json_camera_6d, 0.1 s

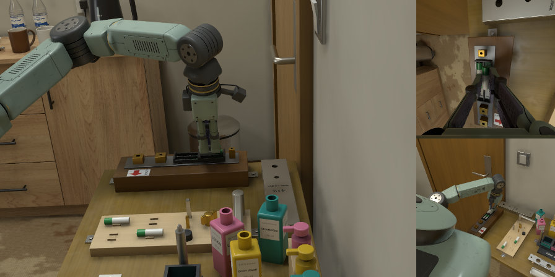R 3 9 1237, 8 77 63, -2 63 -78, 13. Base. Camera 610, -8 -91 -41
{"arm": {"position": [0.003, 0.009, 1.237], "rotation": [0.997, -0.045, -0.068, -0.024, 0.631, -0.776], "gripper": 0.013}, "base": [0.000, 0.000, 0.000]}

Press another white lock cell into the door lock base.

{"arm": {"position": [0.007, 0.012, 1.240], "rotation": [0.996, -0.048, -0.072, -0.026, 0.633, -0.773], "gripper": 0.008}, "base": [0.000, 0.000, 0.000]}
